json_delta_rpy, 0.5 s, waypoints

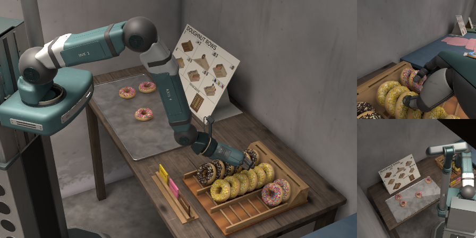R 697 140 908, 42 54 -73, 86 -48 15, 20, tips 15 22 124, 15 72 125, 6 43 74. Base. Camera 836 -1047 1903, -25 78 -57, 95 31 1

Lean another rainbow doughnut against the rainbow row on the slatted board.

{"arm": {"position": {"x": -156.3, "y": 122.9, "z": -9.2}, "rotation": {"roll": -12.7, "pitch": 4.7, "yaw": 23.5}, "thumb": {"thumb_x": -0.2, "thumb_y": 0.1, "thumb_z": 0.0}, "index": {"index_x": 0.0, "index_y": -0.7, "index_z": -0.1}, "middle": {"middle_x": -0.1, "middle_y": 0.1, "middle_z": 0.3}}}
